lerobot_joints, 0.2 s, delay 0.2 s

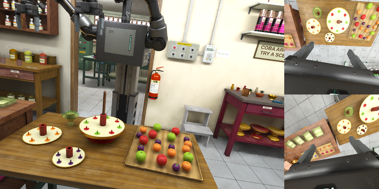R joints -19 138 29 109 -73 42 136, 436 -426 588, 0 0 -100, 0 100 0, 110. L joints 151 -11 -137 88 -27 61 -161, 490 -15 611, 0 0 -100, 0 100 0, 110. Torso joints 875. Base. Camera 1219 441 578, -94 -20 -29, -25 96 13
{"right_j1.pos": -19.5, "right_j2.pos": 137.7, "right_j3.pos": 28.9, "right_j4.pos": 109.1, "right_j5.pos": -73.3, "right_j6.pos": 41.6, "right_j7.pos": 136.0, "right_grip.pos": 100, "left_j1.pos": 150.7, "left_j2.pos": -10.5, "left_j3.pos": -136.6, "left_j4.pos": 87.5, "left_j5.pos": -27.3, "left_j6.pos": 61.3, "left_j7.pos": -161.4, "left_grip.pos": 100, "t1.pos": 875.3, "forward.pos": 0.0, "left.pos": 0.0, "turn_left.pos": 0.0}

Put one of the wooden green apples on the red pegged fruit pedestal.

{"right_j1.pos": -19.4, "right_j2.pos": 137.6, "right_j3.pos": 28.9, "right_j4.pos": 109.2, "right_j5.pos": -73.4, "right_j6.pos": 41.6, "right_j7.pos": 136.1, "right_grip.pos": 100, "left_j1.pos": 150.7, "left_j2.pos": -10.5, "left_j3.pos": -136.5, "left_j4.pos": 87.6, "left_j5.pos": -27.3, "left_j6.pos": 61.2, "left_j7.pos": -161.4, "left_grip.pos": 100, "t1.pos": 875.3, "forward.pos": 11.6, "left.pos": 0.0, "turn_left.pos": 0.0}
